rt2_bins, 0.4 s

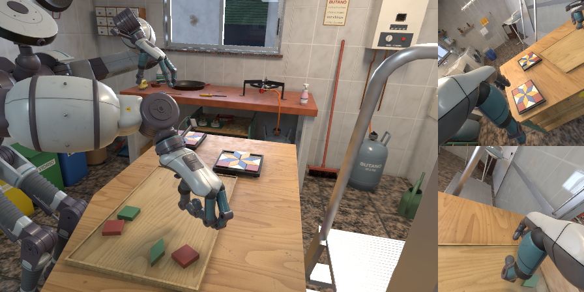R 923 -357 54, 3 -2 -100, 86 -50 3, 28, tips 24 24 133, 25 92 135, 9 54 93. L 550 220 244, 0 0 -100, -100 0 0, 119, tips 22 14 152, 30 -130 154, 6 -130 154. Camera 1055 -839 445, -19 90 -38, 97 22 4

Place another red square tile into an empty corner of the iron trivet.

0 118 85 117 129 129 113 195 128 128 128 128 128 128 128 128 128 128 128 128 128 128 128 0 128 128 128 128 128 128 128 128 128
